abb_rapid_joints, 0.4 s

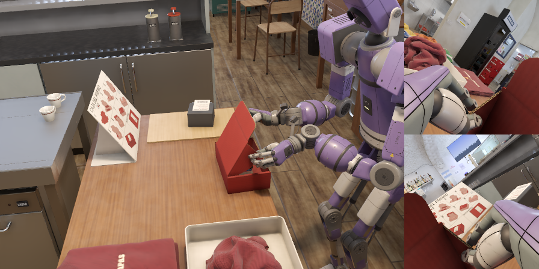R joints 6 12 -18 121 -59 -52 137, 478 -196 969, 93 22 -29, 26 -95 14, 0, tips 17 40 123, 21 54 126, 2 51 126, -12 46 121. L joints 33 18 -57 111 -54 -75 148, 502 31 967, 86 -41 -31, -46 -88 -13, 0, tips 18 -41 124, 22 -55 127, 4 -52 124, -12 -48 121. Torso joints 485. Base. Camera 930 1112 1764, -19 -84 -52, -96 26 -6
T_ROB_R: MoveAbsJ [5.6,12.1,-18.5,121.3,-59.4,-51.6,137.0], vmax, fine, tool0;
T_ROB_R: g_MoveTo 0.0;
T_ROB_R: Set_thumb [17.5,40.0,123.5];
T_ROB_R: Set_index [20.5,54.5,126.4];
T_ROB_R: Set_middle [2.1,50.7,125.7];
T_ROB_R: Set_ring [-11.7,45.8,121.1];
T_ROB_L: MoveAbsJ [32.9,18.4,-56.7,110.6,-54.3,-75.2,147.6], vmax, fine, tool0;
T_ROB_L: g_MoveTo 0.0;
T_ROB_L: Set_thumb [17.6,-41.0,123.5];
T_ROB_L: Set_index [21.9,-55.3,127.0];
T_ROB_L: Set_middle [4.0,-52.3,124.3];
T_ROB_L: Set_ring [-12.3,-47.5,120.9];
Set_torso [485.2];
Set_base [0.0,0.0,0.0];

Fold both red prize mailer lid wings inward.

T_ROB_R: MoveAbsJ [1.4,12.9,-17.7,113.7,-76.6,-42.4,159.2], vmax, fine, tool0;
T_ROB_R: g_MoveTo 0.4;
T_ROB_R: Set_thumb [17.5,70.0,108.5];
T_ROB_R: Set_index [18.5,29.4,113.9];
T_ROB_R: Set_middle [4.5,39.9,119.8];
T_ROB_R: Set_ring [-11.7,42.9,119.5];
T_ROB_L: MoveAbsJ [30.2,20.7,-59.2,105.4,-63.3,-70.4,158.7], vmax, fine, tool0;
T_ROB_L: Set_thumb [17.4,-53.5,118.5];
T_ROB_L: Set_index [20.5,-44.1,123.0];
T_ROB_L: Set_middle [4.0,-49.8,123.3];
T_ROB_L: Set_ring [-12.3,-46.2,120.5];
Set_base [0.1,0.0,0.0];
